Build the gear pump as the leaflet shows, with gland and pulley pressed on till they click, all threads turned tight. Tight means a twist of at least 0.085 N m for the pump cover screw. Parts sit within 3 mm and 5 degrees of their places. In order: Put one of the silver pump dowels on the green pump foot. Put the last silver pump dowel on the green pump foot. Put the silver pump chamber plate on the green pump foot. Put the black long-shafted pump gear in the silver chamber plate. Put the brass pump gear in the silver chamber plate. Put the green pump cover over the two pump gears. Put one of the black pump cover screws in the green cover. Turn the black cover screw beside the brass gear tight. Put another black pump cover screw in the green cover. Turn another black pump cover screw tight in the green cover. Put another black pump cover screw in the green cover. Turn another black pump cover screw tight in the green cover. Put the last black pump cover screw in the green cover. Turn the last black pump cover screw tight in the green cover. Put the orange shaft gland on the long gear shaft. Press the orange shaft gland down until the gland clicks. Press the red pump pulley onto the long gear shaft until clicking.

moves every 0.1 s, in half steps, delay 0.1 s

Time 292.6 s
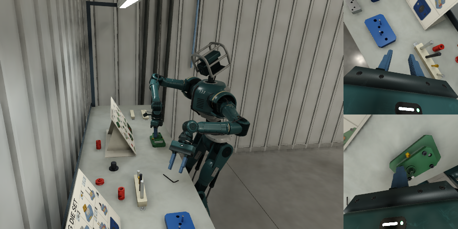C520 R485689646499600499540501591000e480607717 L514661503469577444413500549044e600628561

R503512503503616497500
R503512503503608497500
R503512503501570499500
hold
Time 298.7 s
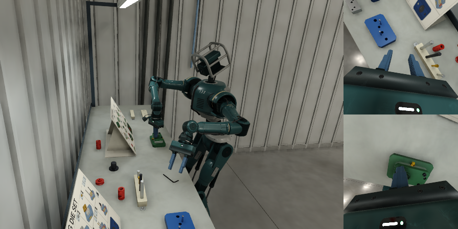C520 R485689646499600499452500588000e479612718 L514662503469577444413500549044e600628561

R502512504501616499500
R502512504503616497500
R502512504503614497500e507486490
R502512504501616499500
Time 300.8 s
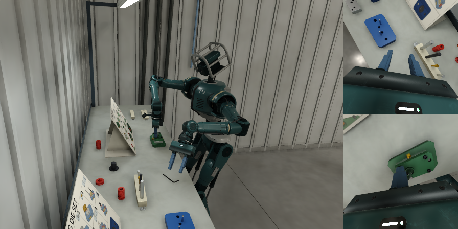C520 R485688647500600500481500598000e479611719 L514662503469577444413500549044e600628561

R501502499500388500500
R499500499500388500500
R500500500500388500500
R500500500499386501500e499504501
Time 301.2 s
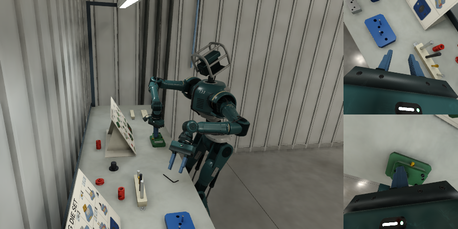C520 R485689647500600500415500553000e478615719 L514662503469577444413500549044e600628561

R500500500499386501500
R500500500499386501500
R500502500500388500500
R500500500500388500500
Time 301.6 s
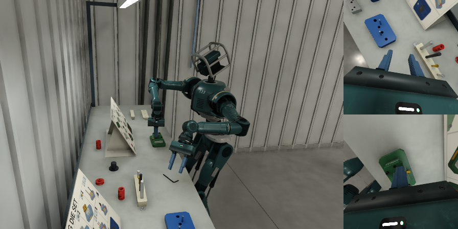C520 R485689647500600500403500475000e478616720 L514662503469577444413500549044e600628561

R500500500500388500500
R500500500499386501500
R500500500499386501500
R500500500500386500500
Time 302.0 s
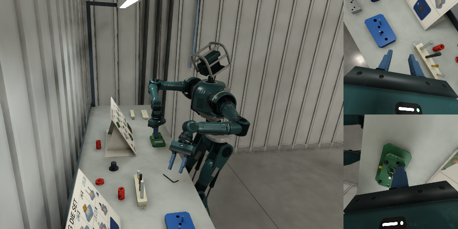C520 R485689647500600500452500412000e477618720 L514662503469577444413500549044e600628561

R500500500501388501500
R500500500500388503500
R501500499499386501500e500500500
R500500500500388500500
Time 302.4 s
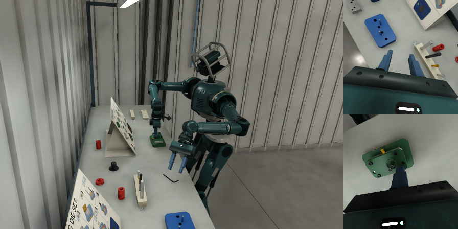C520 R485689647500600500531500405000e477619720 L514662503469577444413500549044e600628561

R500500500500388500500
R500500500500386500500
R500500500500386500500
R499502499499396501500
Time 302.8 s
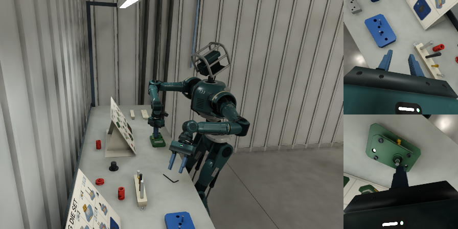C520 R485688647500600500591499458000e477621721 L514662503469577444413500549044e600628561

R500510500499434501500
R500514500501480501500
R500512500503540500500
R500512500501588499500
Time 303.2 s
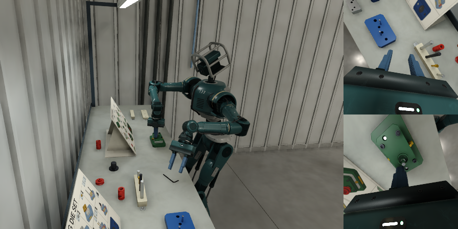C520 R485689647500600500597500475000e477621720 L514661503469577444413500549044e600628561

R500512500500610497500e500498500
R499512501500614500500e500494503
R499512501501616499500e501496496
R499512501501616499500
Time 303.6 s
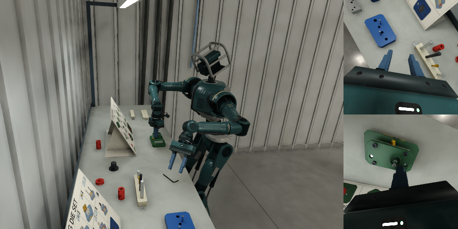C520 R485689647500600500559500419000e477620720 L514662503469577444413500549044e600628561

R499512501501616499500
R500512503500616500500
R500512503501616499500
R500512503501616499500
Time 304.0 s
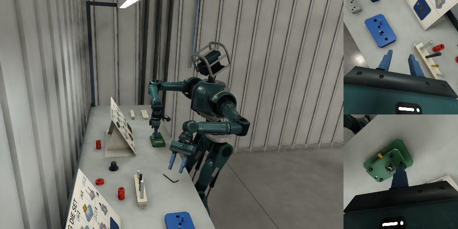C520 R485689646500600499471499404000e477619720 L514662503469577444413500549044e600628561

R500512503501616499500
R500512503501614499500e501494499
R500512503501614499500e503488497
R500512503501616499500e501494499
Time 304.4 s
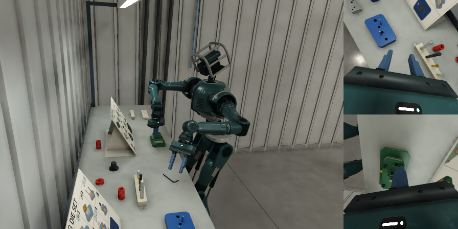C520 R485689646500600499416499446000e477618720 L514662503469577444413500549044e600628561

R500512503501616499500e501498496
R502512504501616499500e501498496
R503512503501616499500e501496499
R504512501500616497500e501496499
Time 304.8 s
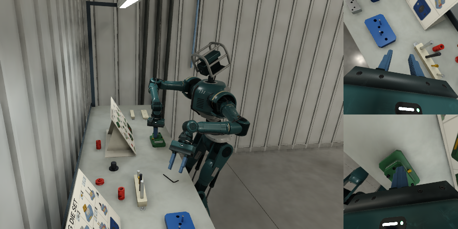C520 R485689647499600500406499535000e478616719 L514662503469577444413500549044e600628561

R504512501500614497500e503494494
R506512500500614497500
R504512498501616499500
R504512498501616499500
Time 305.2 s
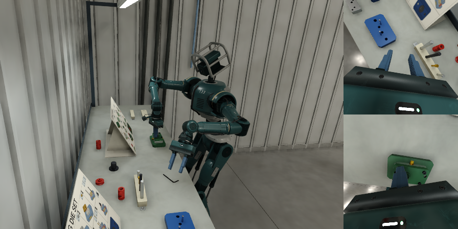C520 R485689647499600500461500592000e478613719 L514661503469577444413500549044e600628561

R504512498500616497500
R503512497500616497500
R501512499500616497500
R501512499500616500500
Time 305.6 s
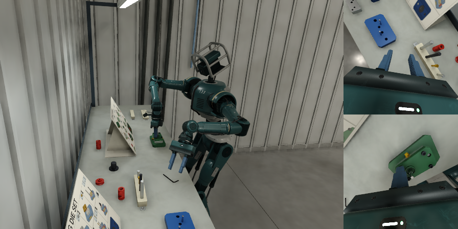C520 R485689647500600500531500595000e479612718 L514661503469577444413500549044e600628561

R503512500501616499500
R503512500500608497500e505488491
R503512500499570499500
R503512500500528500500
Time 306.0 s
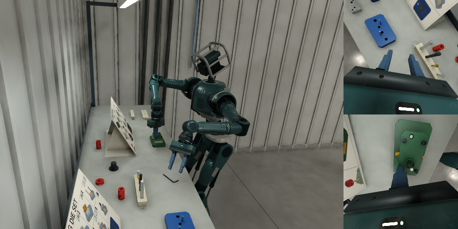C520 R485689647499600499589501545000e480608717 L514661503469577444413500549044e600628561

hold
hold
R503504500
R503498500501494499500
R503496500501460499500
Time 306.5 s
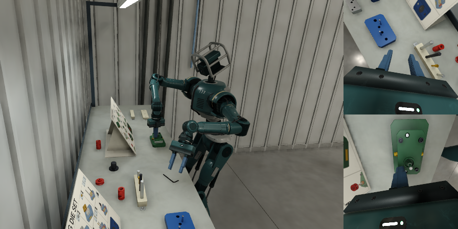C520 R485689647499600500590501543000e480608717 L514662503469577444413500549044e600628561

R501496501500424500500
R499500501500404500500
R500500500500398500500
R500500500500398500500
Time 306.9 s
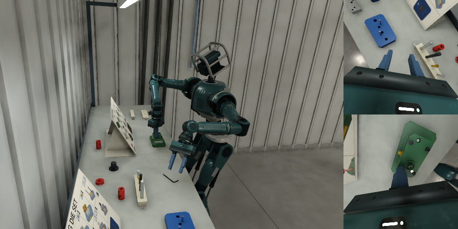C520 R485689647500600500555500584000e479611718 L514661503469577444413500549044e600628561

R501500499497396500500
R501502499499396501500
R500500500499398501500
R500500500500398500500
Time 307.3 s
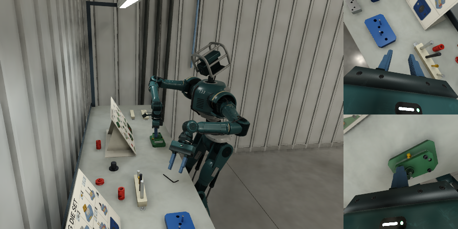C520 R485689647500600500483500599000e478613719 L514662503469577444413500549044e600628561

R500500500500398500500
R499500499500398500500
R500500500499398501500
R500500500499398501500
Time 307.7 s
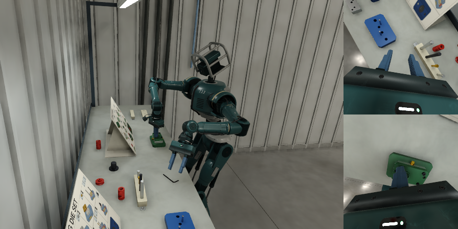C520 R485688647500600500428500569000e478615719 L514662503469577444413500549044e600628561

R500500500500404500514
R499500499500438500500
hold
hold
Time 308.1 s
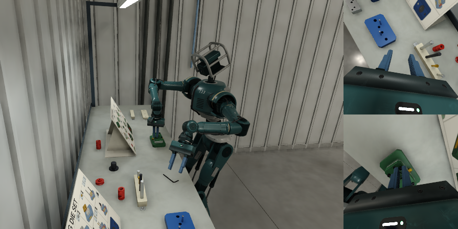C520 R485689647500600500401500512014e477617720 L514662503469577444413500549044e600628561

R501502501
R501506501
R500510500
R500508500
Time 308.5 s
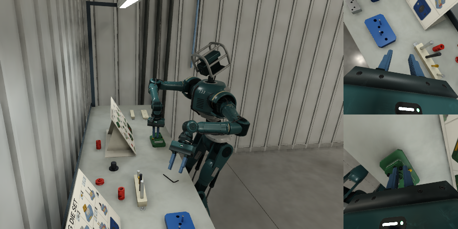C520 R485689647500600500401500512014e477618720 L514662503469577444413500549044e600628561

R500504500
hold
R500500500500500500486
hold
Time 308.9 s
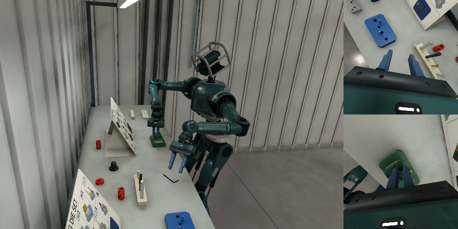C520 R485690647500600500401500512014e477618720 L514662503469577444413500549044e600628561

hold
hold
R500500500500504500500e501492499
R500500500500530500500
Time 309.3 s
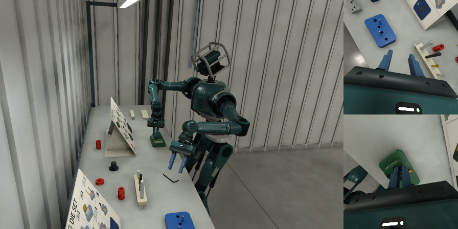C520 R485690647500600500401500513008e477617720 L514662503469577444413500549044e600628561

R500500500500558500500
R500500500500572500500
R500500500501568499500
R500500500501544499500
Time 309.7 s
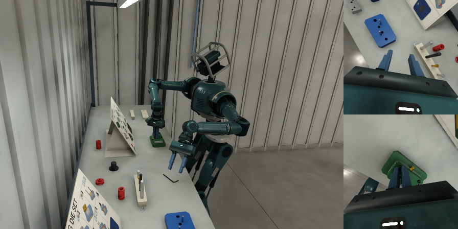C520 R485690647500600500416500555008e478616719 L514662503469577444413500549044e600628561

R499500501500518500500
hold
hold
R499500501500548500500
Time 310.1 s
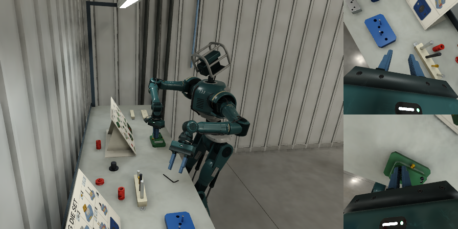C520 R485690647500600500421500561008e478616719 L514662503469577444413500549044e600628561

R499500501500586500500
R499500501500568500500
R499500501501528499500
hold
